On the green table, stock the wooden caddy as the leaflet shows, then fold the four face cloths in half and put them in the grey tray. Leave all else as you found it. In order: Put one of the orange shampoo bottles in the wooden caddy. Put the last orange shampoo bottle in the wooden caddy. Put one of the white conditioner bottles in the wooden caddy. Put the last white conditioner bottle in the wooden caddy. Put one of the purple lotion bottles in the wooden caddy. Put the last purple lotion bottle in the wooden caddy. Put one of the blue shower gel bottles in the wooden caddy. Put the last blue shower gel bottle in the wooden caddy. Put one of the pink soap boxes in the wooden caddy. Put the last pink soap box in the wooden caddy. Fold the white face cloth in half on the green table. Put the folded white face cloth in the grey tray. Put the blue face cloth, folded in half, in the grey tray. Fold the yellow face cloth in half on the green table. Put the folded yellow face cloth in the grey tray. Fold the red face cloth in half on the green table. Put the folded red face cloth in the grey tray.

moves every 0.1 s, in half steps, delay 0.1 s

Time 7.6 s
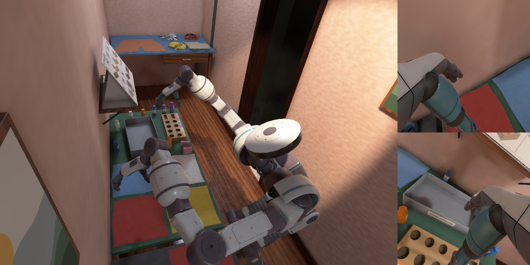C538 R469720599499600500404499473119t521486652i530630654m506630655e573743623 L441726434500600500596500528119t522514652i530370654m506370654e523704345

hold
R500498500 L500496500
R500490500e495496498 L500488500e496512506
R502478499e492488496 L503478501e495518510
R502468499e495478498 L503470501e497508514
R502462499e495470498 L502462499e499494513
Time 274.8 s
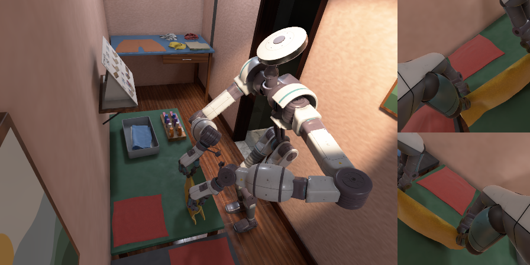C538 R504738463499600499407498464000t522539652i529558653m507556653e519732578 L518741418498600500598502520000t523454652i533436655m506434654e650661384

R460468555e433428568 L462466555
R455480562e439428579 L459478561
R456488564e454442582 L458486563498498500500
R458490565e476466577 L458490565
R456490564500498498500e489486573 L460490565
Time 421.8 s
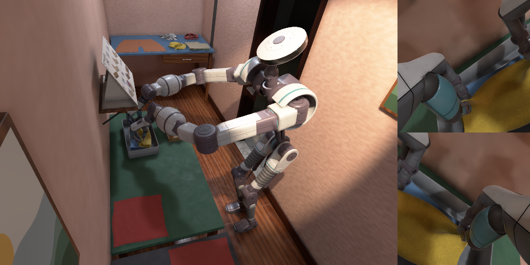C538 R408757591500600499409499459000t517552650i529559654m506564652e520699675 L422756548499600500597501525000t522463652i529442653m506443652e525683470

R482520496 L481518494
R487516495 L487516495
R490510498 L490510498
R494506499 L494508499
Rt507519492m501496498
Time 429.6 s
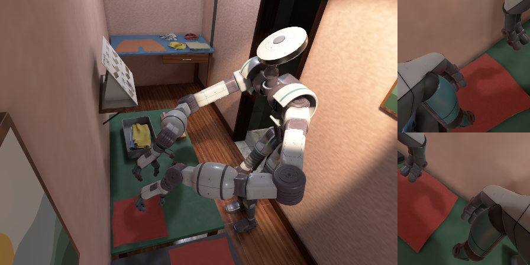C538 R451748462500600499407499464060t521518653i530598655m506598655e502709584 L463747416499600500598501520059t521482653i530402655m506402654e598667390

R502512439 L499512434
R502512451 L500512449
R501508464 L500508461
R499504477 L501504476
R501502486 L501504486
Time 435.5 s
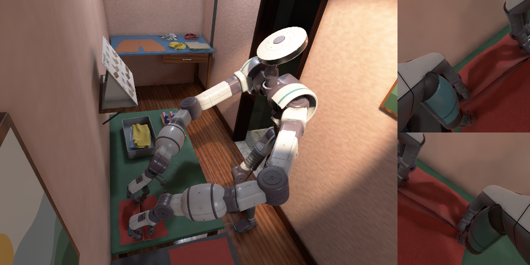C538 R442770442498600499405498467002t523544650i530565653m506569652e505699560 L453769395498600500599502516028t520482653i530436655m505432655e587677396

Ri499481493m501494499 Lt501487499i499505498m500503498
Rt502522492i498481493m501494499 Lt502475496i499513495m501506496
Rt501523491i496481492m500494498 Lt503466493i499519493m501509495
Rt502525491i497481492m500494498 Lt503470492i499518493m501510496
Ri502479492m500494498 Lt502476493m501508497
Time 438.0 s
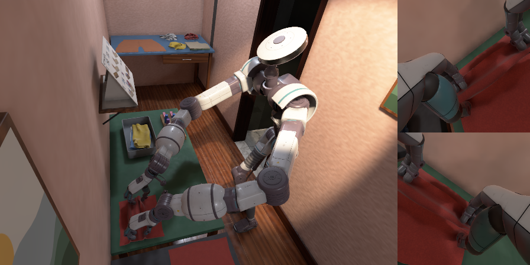C538 R442771442499600499405498467020t523547649i529584653m506590653e505700560 L453770395499600500599501516025t523455649i530412653m506408653e587677396

Rt499495503i500501501 Lt500500501i500503500
Rt499491504i500504502m500498501 Lt499508504i500497501m500502501
Rt499491503m500498501 Lt499509504
Rt499495502 Lm500501501
Rt500496501 Lt499505502i500497501
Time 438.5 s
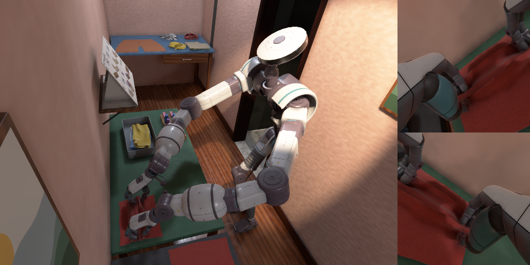C538 R442770442498600499406498467022t522543651i529584654m506588654e505700560 L454770395498600500599502516020t522455651i530416653m506412653e588677396

Rt500497501 Lt500505502
R502506500t500496501i501502501 L500504498i500497501
R502502500t500493501i501504500m500500501 L500500498t500507501i500496500m500499500
R502496500t500487501i500507500m500503500 L500494498t499514502i500494501m500496501
R500484500t500484501i500508500m500505500 L500482498t499517501i500494501m500494501
R502474500t499487501i500505501m500506500 L504470501t500515500
R515468505500500498500m500503500 L517468508500500498500t500508500i500498500
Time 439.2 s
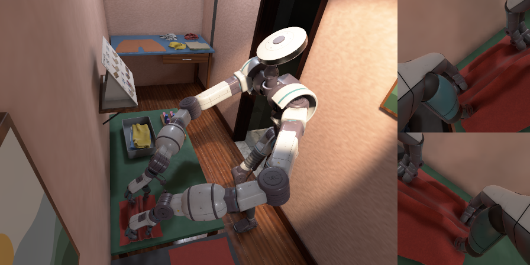C538 R442769442499600499406498467040t522529653i530591654m506590654e504699561 L454768395499600500599501516040t521470653i530409655m506409655e588676396

R533474509501500494500m500501500 L534476511501500496500t500503500
R542484513503498495500 L547486512501500494500
R546494514504498493500e491498523 L550496514502498492500e534484485
R548500514504498493500 L550500514502498492500e531484486
R546500514504500493500 L548500514502500492500
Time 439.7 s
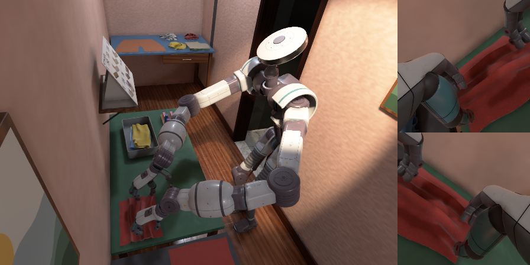C538 R451763445502600500406502467050t521522653i530593655m506593654e502698566 L463763398502600500599498517050t521478653i530407655m506407655e596672392

R544502513504500493500 L546502514502500492500
R539504510502498492500 L542504513
R531510508 L533508509501500494500
R523520507503500496500 L525518507
R514524503503500496500 L515524505
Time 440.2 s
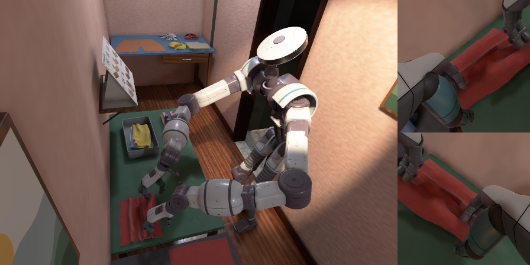C538 R462764448507600502406507466050t521522653i530593655m506593654e501700571 L475763401508600501598492517050t521478653i530407655m506407655e604671389

R506524501 L508524502
R502518500 L504520501
R502514500 L502516502
R502510500 L500510500
R502508502 L500508500
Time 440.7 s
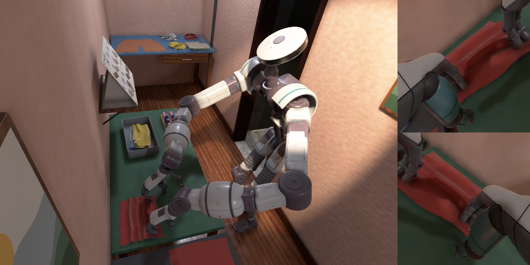C538 R464769448509600503406509466050t521522653i530593655m506593654e503703571 L477769402509600501598491517050t521478653i530407655m506407655e605673389

R500508502i500501500
R500508500e498496502
R504506501 L504506501
R507506504t500501500 L508504502
R517506506 L517504506e509492496
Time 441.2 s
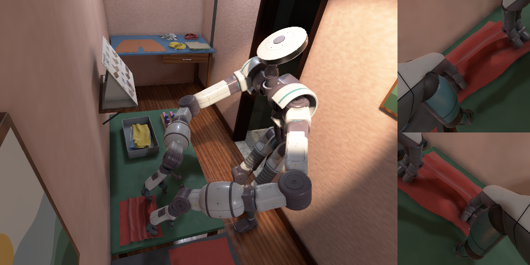C538 R464769449508600503406508466051t521522653i530594655m506594654e502703571 L477769402508600501598492517051t521478653i530407655m506407655e605673389

R525506507 L525506507m500501499
R535506509i500496500 L533506509
R539506510m500498500 L539506510i500503499
R541506510i500494499m500497500 L541504510
R538506512 L541504510i500505500
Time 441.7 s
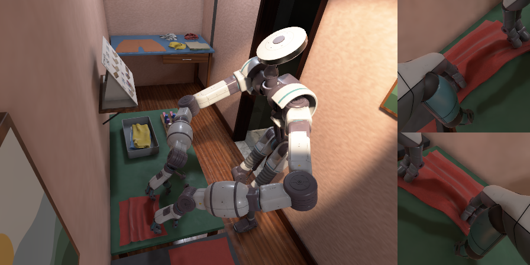C538 R471769451508600502406508466052t521523653i530596655m506595655e502705575 L484769404508600501598492517052t521478653i530405654m506406654e612672387

R536506512i500495499e500504512 L537504508m499501500
R537506510e500502508 L535504509
R531506508 L531506508i501504500
R525504505m501497499 L525506507
R520506504 L518504504
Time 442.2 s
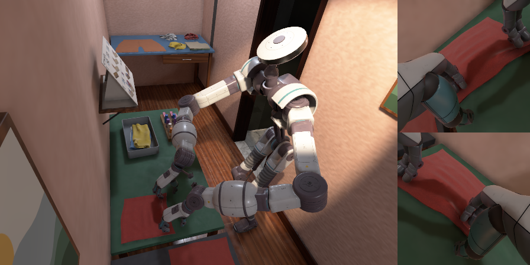C538 R479769453508600502406508466050t521523653i530593654m506594655e502706577 L492769406508600501598492517051t521478653i530406655m505406654e618671386

R512506502i499497500 L512506502i500504499m501501501
R506504501 L508506502
Rm500499500
Ri500497500 Lm500502500
hold
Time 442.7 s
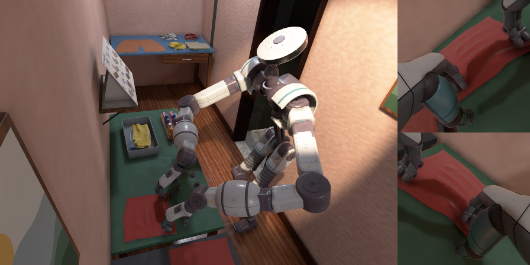C538 R481769454508600502406508466049t521523653i529593654m506593654e502706578 L495769407508600501598492517050t521478653i530408654m506406655e620670385

Rm499499500
R502500500i500497500 L502500500i500501500
R502496500 L500494500m501503499
R498486500 L496482499
R492476498500500500500 L488474498i500499500m500501500
R479476494500500502500i501501500m500501500 L473476494500500502500i500498500m500499500
R466484489499502504500i500502500e494482489 L457486491499502504500
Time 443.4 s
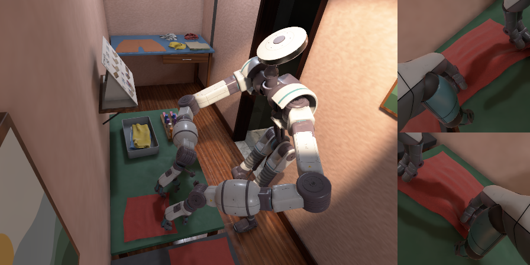C538 R480765453508600502406508466047t521523653i529590654m505592654e502705577 L493765406508600501598492517049t521478653i530408654m506408654e619670385

R456494485499504504500i500503500e497484485 L445496489501502504500m500498500e460500506
R450500486497504505500e499490485 L444502486499502504500e458500508
R452502486497502505500 L446502487499502506500e459504510
R456502487499502506500 L448500487499504506500
R462500488499504506500 L451500488499502506500
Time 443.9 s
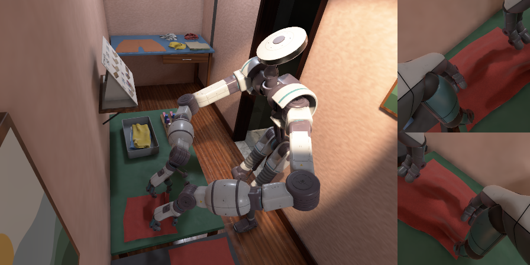C538 R468764450504600501405504468049t521523653i530593655m505593654e501701573 L478764403504600501599496515050t521478653i530407654m506407654e608670388

R464504488497502505500 L455502491499502506500
R466506489497502505500 L459504490499502506500
R471508492497502505500 L463504492499502506500
R479512494 L471512494
R487518495 L478516496
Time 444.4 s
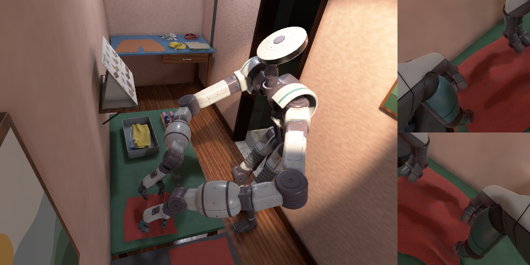C538 R459765447500600500405500470049t521523653i530593655m505593654e502701570 L468764401500600500599500513050t521478653i530407654m506406654e601673390

R495520497500502502500 L489520496500500502500
R498520500 L494520499
R500516500500500502500 L500518500
R502512500 L502514500
R502508500 L500510500e494498501
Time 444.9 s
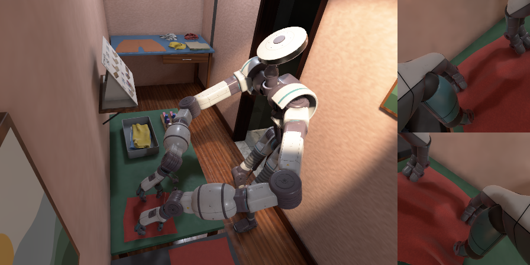C538 R457770446499600499404499471049t521523653i530593655m505593654e504703568 L464769400499600500599501513050t521478653i530407654m506406654e598675392

R500508500e498496500 L500508500
R500508500t501499500
Ri500499500 Lt501499500
Rm501500501 Li500500501
Lm499501501
hold
Rt500498500 Lt501499500i500499500
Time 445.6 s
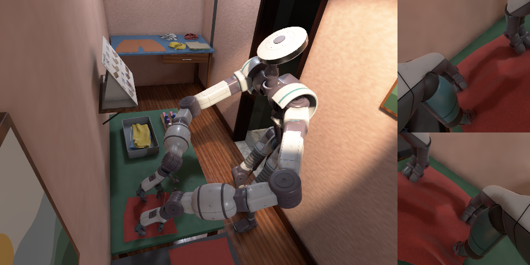C538 R457770446498600499404498471049t521523653i530594655m506593655e503703568 L464770400499600500599501513050t521478653i530407655m505407655e597675392

Rt500501500i500498500m500498500 Lt501498500i500503500m500502500
Rt500504500i500495500m500494500 Lt501495500i500506500m500506500
hold
Rt500505500i500495500m500498500 Lt501495500i500507499m500506499
Rt500505500i500495500m500500499 Lt500495500i500507499m500507499
Rt500501500i500495500 Lt500495500i500507500m501502500
Ri500494500 Lt500495500i500505500
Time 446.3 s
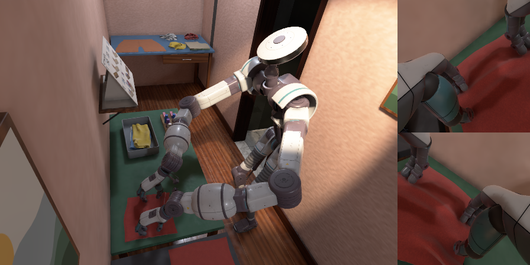C538 R457770446498600499404498471045t521524654i530589655m506592655e503703568 L464770400498600500599502513041t521475653i530414655m505412655e597675392

Ri500494500 Lt500494500i500506500m500499500
Ri500493500 Lt500494500i500508500
Ri500492499 Lt500493499i500508499
Rt500503500i500496499 Lt500492500i500503499
Rt501514498i500490497m500496499
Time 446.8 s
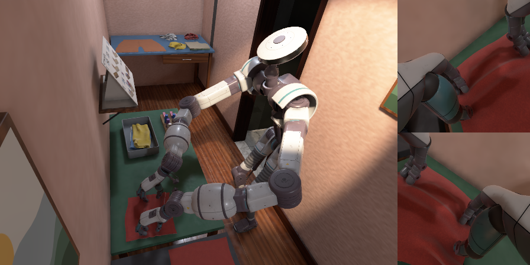C538 R457770446498600499404498471043t521524654i530583656m506592654e503703568 L464769400498600500599502513033t521469654i530419656m506413655e597675392

Rt502524494i500485495m500493498 Lt500494500
Rt503531492i500481494m500490498 Lt501492498i500508498m500503499
Rt502523493i500486495m500491498 Lt502481494i500515496m500508498
Rt501514496i499490497m500493499 Lt503472490i499521493m501511497
Rt502511497i499489497m500494499 Lt503475491i499517494
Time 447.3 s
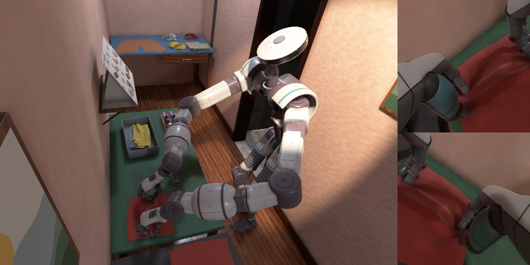C538 R457771446499600499404498471007t522548648i530568651m506582652e504703568 L464770400499600500599501513019t522460653i530426654m506416654e597675392

Rt502512496i499488496 Lm500505499
Rt502514495i500486495m500495499 Li500513495m500503499
Rt502515495i500485495m500495500 Lt502484494i500514495m500503499
Rt503515495i500484495 Lt502483494i500515495m500503500
Rt503516494i499483494m500496500 Lm500503500
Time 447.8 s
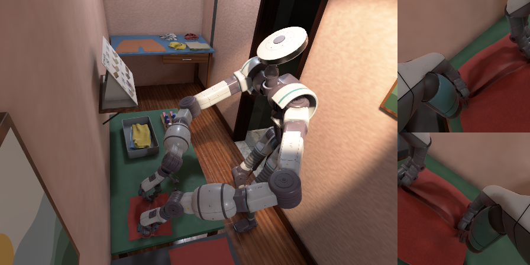C538 R457771446498600499404498471001t522549649i530568653m506575651e504703568 L464770400499600500599501513001t523449650i530431653m506424651e597675392

Rt503517494i499483493m500496499 Lt502482493i499516494m500503500
Rt503518494i499482493m500496499 Lt502481492i499517493m500504499
Rm500496499 Li499518493
Rt504518493i499481492m500496499
R500504500i499480492m501495499 L500504498t502480492i499518493m500502500
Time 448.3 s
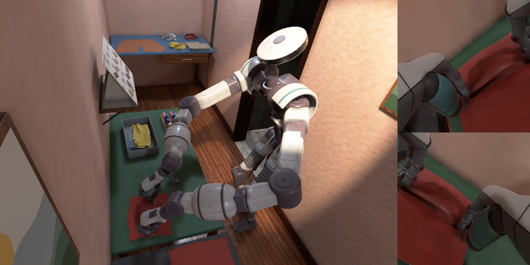C538 R457770446498600499404498471000t520552649i529566654m506572652e504703568 L464770400499600500599501513000t523449650i530432654m506429651e597675392

R500500500t505518493 L500500498i499518493
R500494500t505518493i500480492m500495498 L500494498i499519493m500502500
R500488500t505519493i500480492m500495498 L500488498t502479491m500503499
R500482500m500494498 L500484500i499520492
R500482500t505518493i498484493 L500482500t503483493m500502499
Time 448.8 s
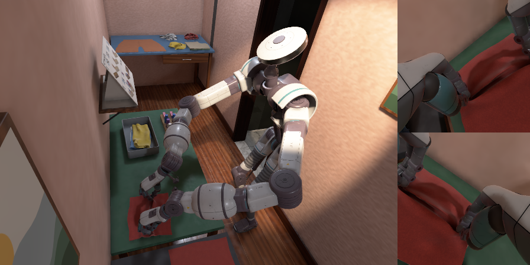C538 R457768446499600499404498471000t520554650i530560653m506571652e503702569 L464768400499600500599501513000t521443649i530435654m506431651e598674391

R500482500m500493498 L500482500i500518492
R500484500t505519493 L500484500m500502500
R500488500t504518493i493489495 L500490500
R500494500m501492497 L500494500t501511504i497500500m500495503
Rt505518492i494487494 Lt501508505i496500501m500498503
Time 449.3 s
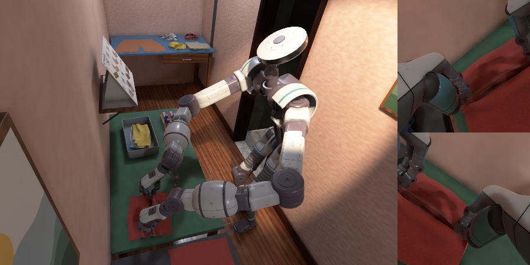C538 R457764446499600499404498471000t519556650i534557653m505571653e502701569 L464764400499600500599501513000t521442649i534436654m506431652e599673391

Ri496485493m501491497 Lt501505504m500501503
Rt506519492i497483492 Lm500504501
Lm500506500
Lt501496499i500504499m500502499
Rm502490496 Li500503499
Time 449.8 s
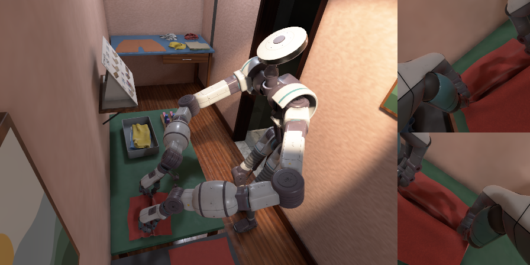C538 R457764446499600499404498471000t516555650i529559654m505571654e502701569 L464763400499600500599501513000t520449654i530434655m506434655e599673391

Lt501497499
R500500500 L500500500
Lt501497499i500503499
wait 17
Lt501498499
hold
hold
hold
Rt507514495i500489495m500494497 Lt501501499i500499499m500498500
Rt506497500i501505500m500502499 Lt501509500i500490500m500492500
Rt505482503i501519501m500509500 Lt501516500i500486501m500487500
Rt505479504i500519502m501510500 Lt500515500i500486500m500488500
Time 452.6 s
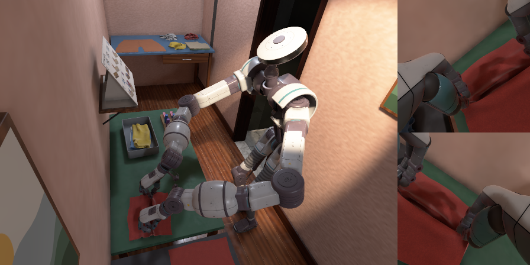C538 R457764446499600499404499471000t516555650i529560654m505572654e502701569 L464763400499600500599501513000t521451652i530432655m506430654e599673391

Rt504481503i500513501 Lt500509501
Rt501493501i500507500m500503500
Li500499500
Rt500501500
Lt500499500
